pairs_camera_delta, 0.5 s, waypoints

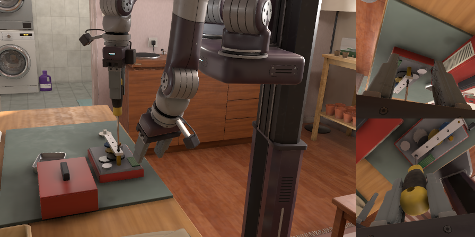R -160 -69 961, -4 95 31, 9 -31 95, 32. L -71 85 884, -33 71 62, -80 15 -59, 49. Base. Camera 1331, 4 -95 -31

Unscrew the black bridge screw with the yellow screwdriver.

R: position x=+0 y=+2 z=+0 rotation rx=+1.3 ry=-41.9 rz=-14.0 grip=-32 | L: position x=+0 y=+0 z=+0 | base forward=+0 left=+0 turn_left=+0.0
